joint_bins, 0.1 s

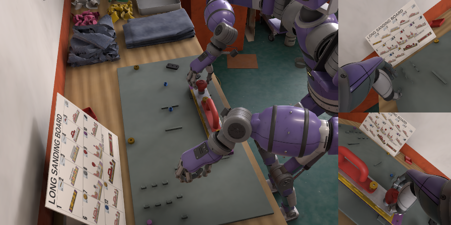R joints 118 55 -102 139 42 -76 86, 428 -121 90, 0 1 -100, 99 12 0, 40, tips 13 18 124, 25 73 125, 7 74 125, -11 42 56. L joints 136 70 -108 99 75 -55 35, 573 350 159, 0 0 -100, -100 1 0, 38, tips 15 -20 124, 24 -73 125, 6 -73 125, -10 -40 66. Torso joints 398. Base. Camera 696 855 915, -9 -71 -70, -98 19 -7

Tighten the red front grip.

127 128 128 128 127 127 130 66 128 128 128 128 128 128 128 128 128 128 128 128 128 128 128 128 128 128 128 101 128 128 128 128 128 128 128 128 128 128 128 128 128 128 128 128
